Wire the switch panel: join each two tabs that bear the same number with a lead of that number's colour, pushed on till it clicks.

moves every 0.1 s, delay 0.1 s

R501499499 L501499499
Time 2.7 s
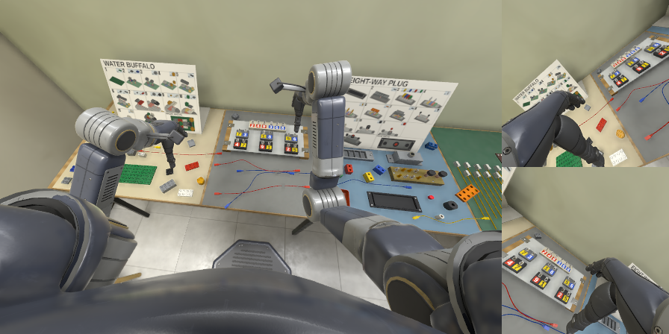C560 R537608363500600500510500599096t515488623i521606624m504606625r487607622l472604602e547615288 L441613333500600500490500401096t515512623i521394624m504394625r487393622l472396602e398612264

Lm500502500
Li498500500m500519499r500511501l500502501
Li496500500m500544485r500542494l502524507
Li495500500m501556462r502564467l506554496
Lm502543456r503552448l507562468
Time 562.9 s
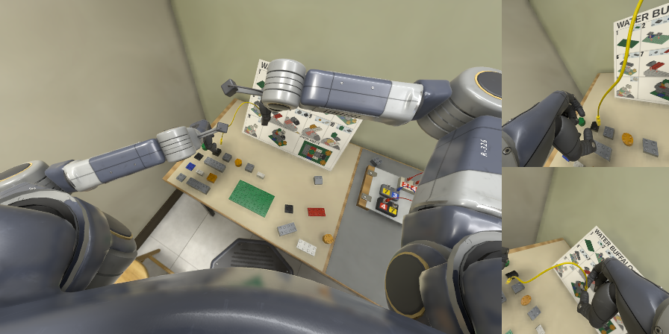C560 R509599351495600505510495599001t517534606i519555608m506545563r490543556l478542551e587551308 L468625349523596517525511404013t518473607i517433608m507457574r490459566l479461559e388585289

L515504503e512503517
L509502501
hold
hold
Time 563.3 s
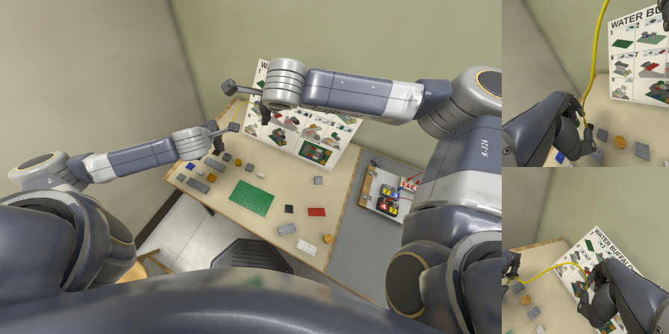C560 R509599351495600505510495599001t517534606i519555608m506545563r490543556l478542551e587550307 L472626350523596517526511404013t518473607i517433608m507457574r490459566l479461559e392585294

hold
L501500499500501498500
L502500498499501497500t500495500i501504500
L501500498i501505500
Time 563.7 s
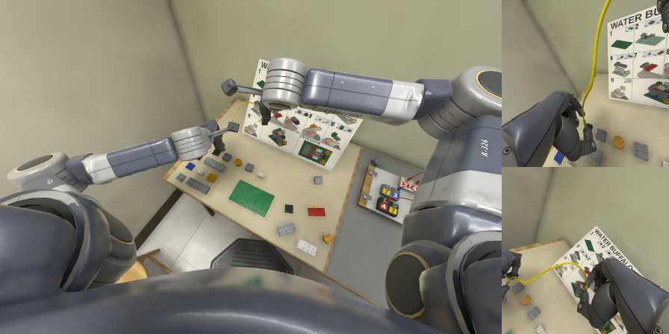C560 R509599351495600505510495599001t517534606i519555608m506545563r490543556l478542551e587550307 L473626350525595517525511404013t518473607i517433608m507457574r490459566l479461559e391586293

hold
Lt500498500i500505500
Li500505500
Lt500498499i500505500
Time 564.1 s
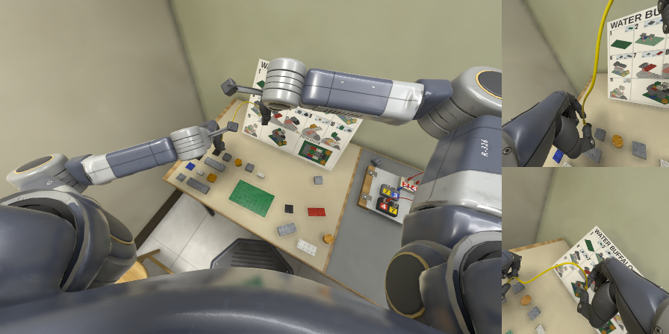C560 R510599351495600505510495599001t517534606i519555608m506545563r490543556l478542551e587550308 L473626350526595516525510404005t518468607i518439608m507457574r490459566l479461559e391586292

Lt500497500i501505500
Lt500496500i501505500
Lt500498500i500503500
Lt500499498i500502498
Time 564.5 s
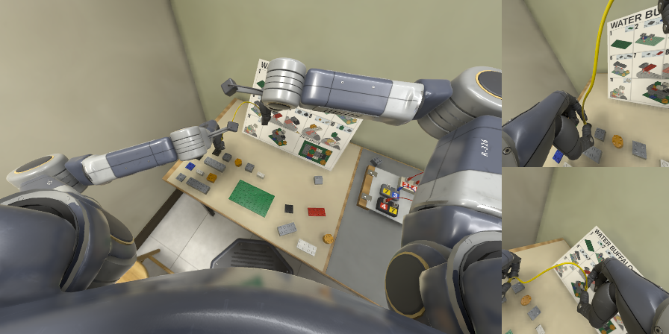C560 R510599351495600505510495599001t517534606i519555608m506545563r490543556l478542551e587550307 L473626350526595516525510404001t518466607i519444609m507457574r490459566l479461559e391586292

Lt500497497i500504497m500500497r500500497l500500497
Li501504497
Lt501495498i501505498m500500497r500500497
Lm500500497r500500497l501499498
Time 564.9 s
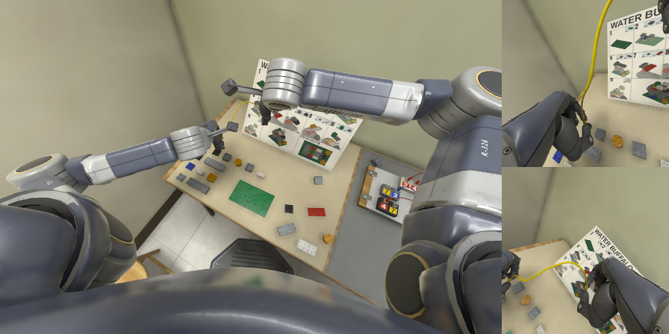C560 R510599351495600505510495599001t517534606i519555608m506545563r490543556l478542551e587550307 L473626350526595516525510404000t517466606i519445608m507457572r490460563l479460557e391586292

Lm500500497l501499498
Lm500500497r500500497l501499498
Lm500500497r500500497l500500498
R501500498 L501499499
R506500498500500501500 L506499499500501499500m500500497r500499497l500500498
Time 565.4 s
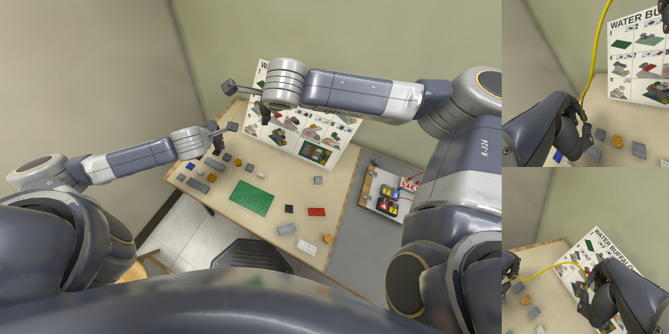C560 R510599351495600505510495599001t517534606i519555608m506545563r490543556l478542551e587550307 L473626350526595516525510404000t518466606i519445608m507456568r490459560l479459554e391586292

R512501497500501502500 L513498500500503499500
R522502496501502503500e522504487 L524496500500504499500i501505497m500500497l500499498
R532504495501502505500e531507479 L534494501500505498500
R541505494501503506500e540511470 L544493502500507497500m500499498r499499499
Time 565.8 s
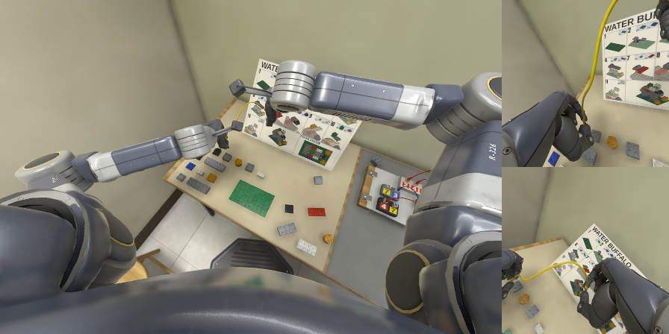C560 R515599350493600506512495599001t517534606i519555608m506545563r490543556l478542551e593551304 L479625350527595515522509403000t518466606i519445608m507456565r490459557l479459552e395587296

R546505493501504507500e543514463 L549492502500508497500
R547506492501504507500e541515456 L551492502500508497500e534500529
R546506493502503507500e538515452 L550491502501508496500e536497526
R546506493502503507500e533515448 L550491502501508496500e535497523
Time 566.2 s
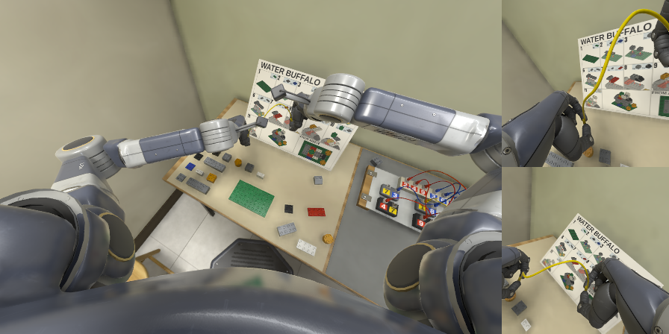C560 R535602347482598509518495598001t517534606i519555608m506545563r490543556l478542551e614559282 L502622351534594511510508401000t518466606i519445608m507455563r490458556l478459551e411586311

R546505493501504507500e527515446 L550491502500508496500e536497520
R546505493501504507500e521515446 L549492502500508497500e537496518
R546506493501504507500e516514446 L549492503500508497500e536495515
R546506493502504507500e511513447 L549492503500508496500e536494513
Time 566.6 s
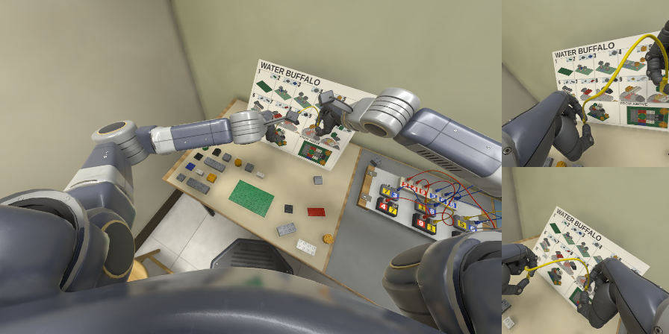C560 R553605345473596512523495597001t517534606i519555608m506545563r490543556l478542551e622564264 L521619353539592507499508400000t518466606i519445608m507455563r490458556l478459551e423585317

R546506493502504507500e506511450 L549491503501508496500e536494511
R545506493501504507500e502510455 L549492503501508496500e537494509
R545505493501504506500e499509460 L549491503500508496500e538493506
R545506493502504506500e496510464 L549491503500507496500e538492504
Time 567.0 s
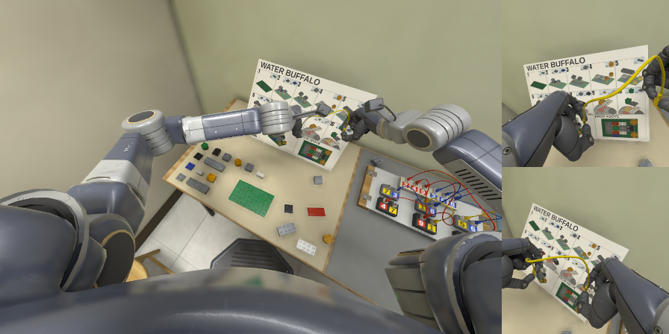C560 R575608342463591516530496595001t517534606i519555608m506545563r490543556l478542551e625570238 L547615354544590501486508401000t518466606i519445608m507455563r490458556l478459551e444581323

R544506493502503507500e495510470 L547492503500507496500e537492502
R540505493501503506500 L542493502501507497500e534493500
R533504494501503505500 L536494502501506497500e529495498
R523503496501502503500 L525495502500504497500e521495498
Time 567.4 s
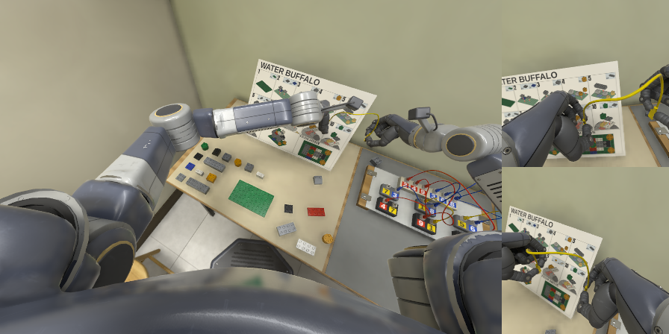C560 R592610340456587520535496594001t517534606i519555608m506545563r490543556l478542551e623573228 L565612355548588496477509403000t518466606i519445608m507455563r490458556l478459551e455579323

R514501498501501502500 L515496501500502498500
R505499498 L506497500501501499500
R500499498
hold
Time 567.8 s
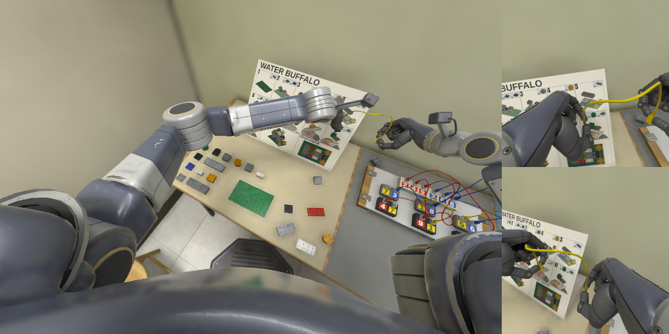C560 R599611339452585522537497593001t517534606i519555608m506545563r490543556l478542551e621576225 L573611356550587494473510404000t518466606i519445608m507455563r490458556l478459551e462577323

hold
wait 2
R498499500 L498499499
R497499500 L497499500
R497499500
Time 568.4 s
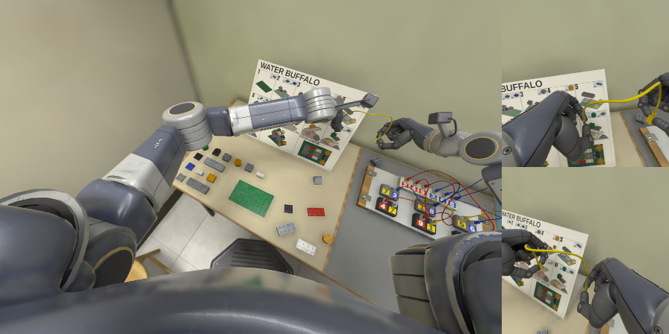C560 R599611339453585522537497593001t517534606i519555608m506545563r490543556l478542551e621576225 L573611356550587495473510404000t518466606i519445608m507455563r490458556l478459551e462577323

L498499499
hold
hold
B500498499
B497491493
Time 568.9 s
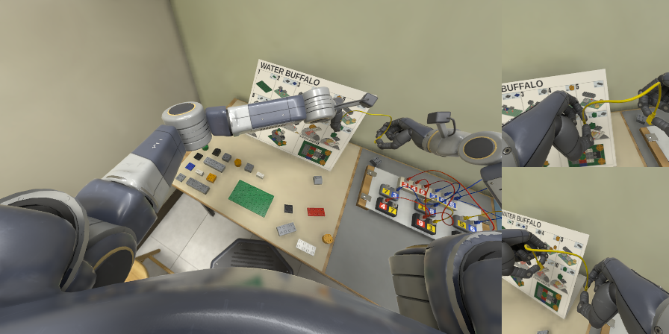C560 R599611339453585522537497593001t517534606i519555608m506545563r490543556l478542551e622576225 L573611356550587495473510404000t518466606i519445608m507455563r490458556l478459551e462577323

B493478483
B488466472
B484456465
B482451461
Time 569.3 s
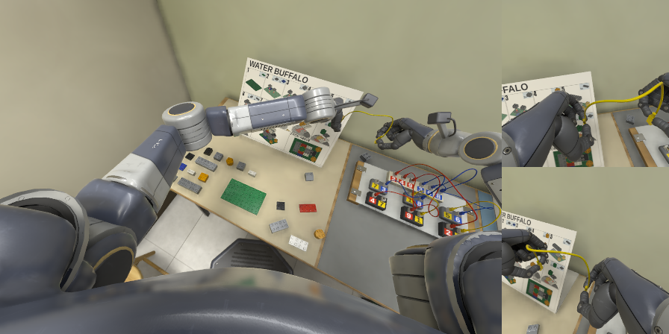C560 R599611339453586522537497593001t517534606i519555608m506545563r490543556l478542551e624576224 L574611355550586494473510404000t518466606i519445608m507455563r490458556l478459551e464577322

B483450461
B484455463
B487463469
B491474478
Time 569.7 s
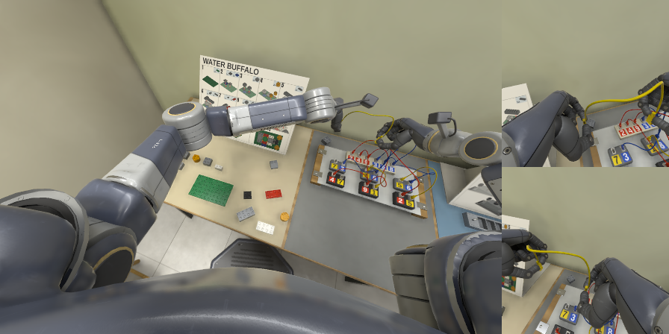C560 R598612339452585522537497593001t517534606i519555608m506545563r490543556l478542551e620576225 L573611356549587495473510404000t518466606i519445608m507455563r490458556l478459551e460577323

L495499500 B495486489
hold
hold
hold
